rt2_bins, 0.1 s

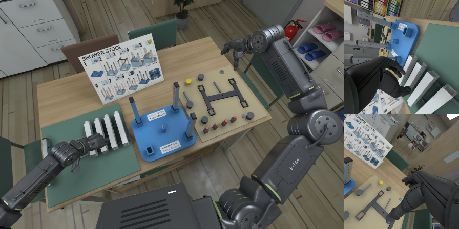R 595 -400 1149, 0 0 -100, 99 16 0, 81, tips 13 -10 103, 18 89 104, 3 90 105, -11 90 102, -24 88 86. L 469 224 892, 48 19 -86, -14 98 13, 31, tips 13 -17 104, 20 -61 105, 6 -61 105, -8 -34 56, -18 -33 50. Base. Camera 130 -31 1683, 45 -13 -88, -24 -97 2

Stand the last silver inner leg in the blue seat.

0 128 128 128 128 128 128 0 128 128 128 128 128 128 128 128 128 128 128 128 128 128 128 128 148 126 127 132 129 156 128 128 128 128 128 128 128 128 128 128 128 128 128 128 128 128 128 128
